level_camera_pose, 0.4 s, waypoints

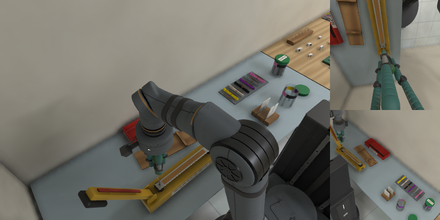R -47 697 380, -1 100 0, 96 1 -28, 31. Base. Camera 924, -3 75 66, 100 4 0
R488674345499600500596501472031 B500500500

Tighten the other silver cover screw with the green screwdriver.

R489675344500600500534500406020 B499500500
